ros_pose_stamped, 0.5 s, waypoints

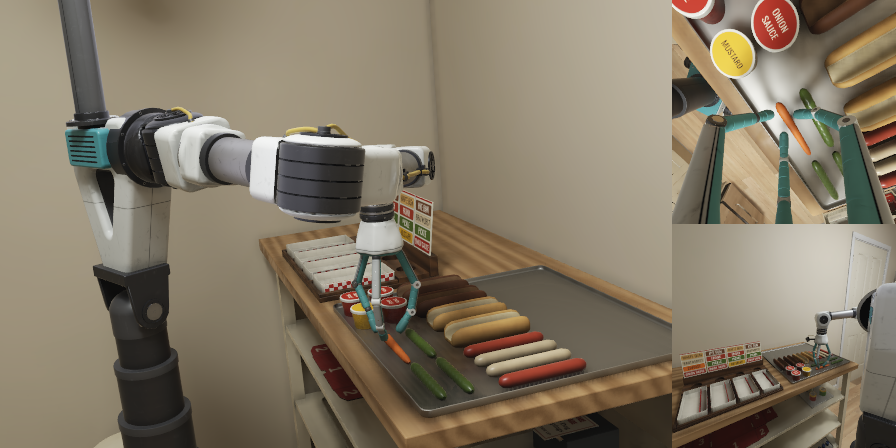R 273 -398 36, -1 0 -100, 2 -100 0, 35, tips 0 -24 200, 21 11 200, -21 12 200. Base. Camera -560 -1188 504, 66 71 -23, 71 -69 -10
pose: {position: {x: 0.2726, y: -0.3976, z: 0.0358}, orientation: {x: 1.000, y: 0.008, z: -0.003, w: 0.001}}
gripper: {position: 0.0345}
thumb: {thumb_x: 0.0000, thumb_y: -0.0238, thumb_z: 0.2001}
index: {index_x: 0.0206, index_y: 0.0113, index_z: 0.1999}
middle: {middle_x: -0.0205, middle_y: 0.0118, middle_z: 0.1999}
base: {forward: 0.0000, left: 0.0000, turn_left: 0.000}

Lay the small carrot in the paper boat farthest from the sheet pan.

pose: {position: {x: 0.2731, y: -0.3985, z: 0.0164}, orientation: {x: 1.000, y: 0.007, z: -0.001, w: 0.001}}
gripper: {position: 0.0342}
thumb: {thumb_x: 0.0000, thumb_y: -0.0237, thumb_z: 0.2001}
index: {index_x: 0.0200, index_y: 0.0112, index_z: 0.1993}
middle: {middle_x: -0.0203, middle_y: 0.0117, middle_z: 0.1993}
base: {forward: 0.0000, left: 0.0001, turn_left: 0.000}
